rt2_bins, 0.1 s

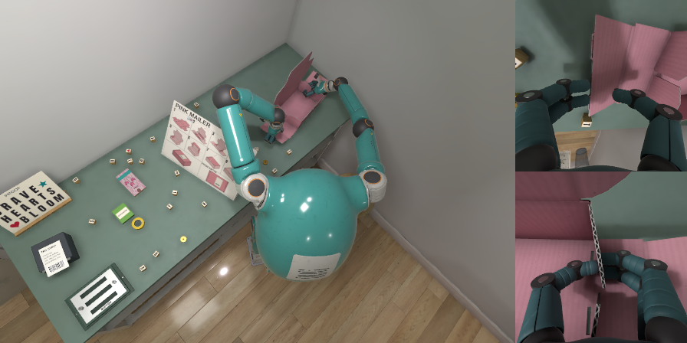R 768 -136 816, 40 55 -73, 80 -59 -1, 0, tips 0 -11 128, 12 5 128, -12 6 131. L 448 70 862, 20 -16 -97, 77 -58 26, 28, tips 0 23 130, 12 -22 131, -12 -23 131. Base. Camera -311 359 2133, 40 -14 -91, -5 -99 12

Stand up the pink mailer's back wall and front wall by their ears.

0 128 127 134 128 128 129 255 128 128 128 128 128 128 128 128 128 128 129 128 128 128 128 197 128 128 128 128 128 128 128 128 128 128 128 128
